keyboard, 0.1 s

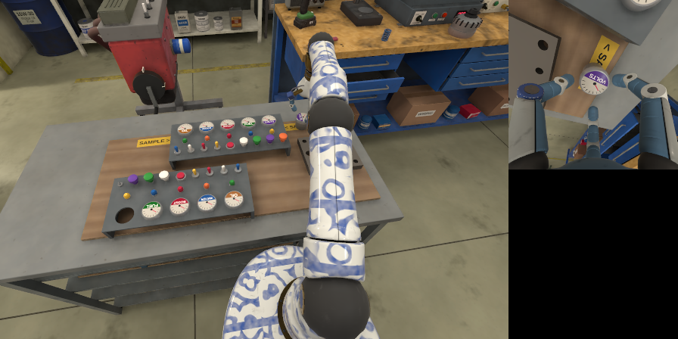R 193 591 722, 0 100 6, -7 -6 100, 66, tips 0 -41 147, 35 20 146, -36 20 147. Base. Camera 1543, 0 80 60, 100 0 0

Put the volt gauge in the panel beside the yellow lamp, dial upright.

> f1
